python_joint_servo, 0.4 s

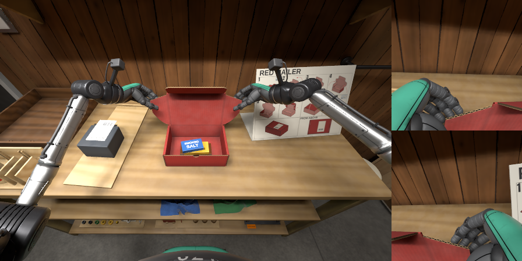R joints 43 52 -42 99 69 -46 56, 571 -154 1048, 6 71 -70, 99 -14 -5, 38, tips 15 20 125, 21 73 126, 4 73 125, -12 74 122, -27 76 109. L joints 29 30 -13 99 52 -66 44, 574 151 1047, 7 -70 -71, -99 -15 5, 33, tips 15 -24 124, 21 -70 125, 4 -73 125, -13 -74 122, -28 -76 109. Torso joints 345. Base. Head 0 45. Camera 98 0 1403, 69 0 -73, 0 -100 0
right.servo_j([0.759, 0.915, -0.730, 1.732, 1.200, -0.808, 0.973])
right.gripper.move(0.038)
right.move_thumb(0.015, 0.020, 0.125)
right.move_index(0.021, 0.073, 0.126)
right.move_middle(0.004, 0.073, 0.125)
right.move_ring(-0.012, 0.074, 0.122)
right.move_little(-0.027, 0.076, 0.109)
left.servo_j([0.504, 0.516, -0.230, 1.733, 0.916, -1.155, 0.761])
left.gripper.move(0.033)
left.move_thumb(0.015, -0.024, 0.124)
left.move_index(0.021, -0.070, 0.125)
left.move_middle(0.004, -0.073, 0.125)
left.move_ring(-0.013, -0.074, 0.122)
left.move_little(-0.028, -0.076, 0.109)
torso.move(0.345)
base.move(0.000, 0.000, 0.000)
head.move(-0.002, 0.778)

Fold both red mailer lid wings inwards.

right.gripper.move(0.027)
right.move_thumb(0.015, 0.027, 0.125)
right.move_index(0.021, 0.067, 0.126)
right.move_middle(0.004, 0.068, 0.125)
right.move_ring(-0.012, 0.068, 0.122)
right.move_little(-0.027, 0.071, 0.109)
left.gripper.move(0.029)
left.move_thumb(0.015, -0.025, 0.124)
left.move_index(0.021, -0.068, 0.125)
left.move_middle(0.004, -0.068, 0.125)
left.move_ring(-0.013, -0.068, 0.122)
left.move_little(-0.028, -0.071, 0.109)
